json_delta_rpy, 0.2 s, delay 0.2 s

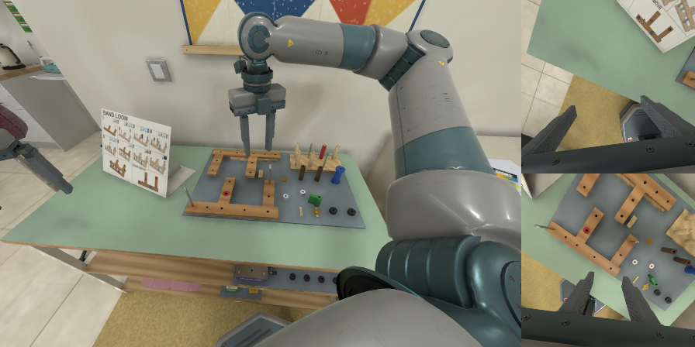R 501 -229 295, 0 0 -100, -10 -100 0, 56. L 632 336 251, 0 0 -100, 0 -100 0, 128. Base. Head -28 43. Camera 126 -38 592, 64 -34 -69, -47 -88 0

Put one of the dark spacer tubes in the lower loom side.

{"right": {"position": {"x": 7.9, "y": -40.2, "z": -25.0}, "rotation": {"roll": 0.2, "pitch": 0.0, "yaw": -4.5}, "grip": 0.29}}
